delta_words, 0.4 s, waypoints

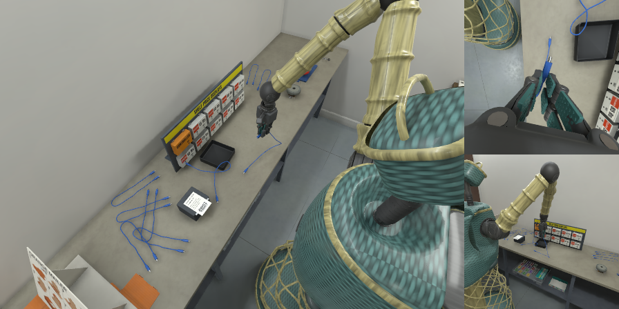R 120 850 760, -4 100 -3, -66 -1 75, 10. Base. Camera 1912, -3 81 59, 100 4 0

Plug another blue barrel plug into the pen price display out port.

R right 15 up 93 away 45 cw 8 tipright 1 close 10 B500500500
